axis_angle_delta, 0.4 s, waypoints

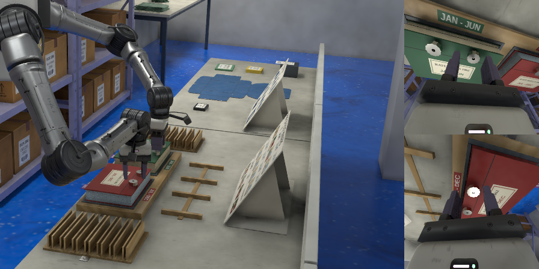R 373 -166 112, 1 0 -100, -100 0 -1, 45. L 483 94 112, 0 0 -100, -31 -95 0, 45. Base. Camera 180 -1899 862, 21 92 -33, 98 -20 6

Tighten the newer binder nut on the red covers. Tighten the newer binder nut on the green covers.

right position: 2.0 -4.9 5.8; rotation: 0.00 0.02 1.00 15.0; gripper: 6.0
left position: 4.8 1.9 5.9; rotation: 0.00 -0.01 1.00 13.0; gripper: 6.0
base: 0.0 -0.1 0.0
